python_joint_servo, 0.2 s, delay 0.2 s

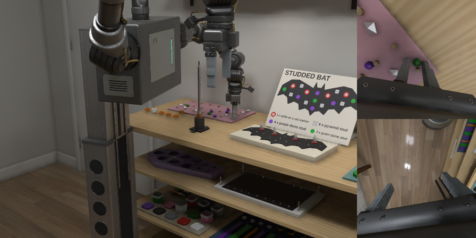R joints -27 142 34 98 -77 43 131, 477 -416 450, 0 0 -100, 0 100 0, 110. L joints 91 99 -127 99 -55 -6 -72, 225 651 26, 0 0 -100, 33 -94 0, 27. Torso joints 783. Base. Camera 804 -1465 679, -37 88 -29, 92 38 -2
right.servo_j([-0.468, 2.479, 0.591, 1.708, -1.342, 0.758, 2.285])
right.gripper.move(0.110)
left.servo_j([1.596, 1.723, -2.221, 1.736, -0.956, -0.099, -1.249])
left.gripper.move(0.027)
torso.move(0.783)
base.move(0.000, 0.000, 0.000)

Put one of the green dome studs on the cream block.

left.servo_j([1.591, 1.715, -2.230, 1.731, -0.942, -0.098, -1.247])
left.gripper.move(0.000)
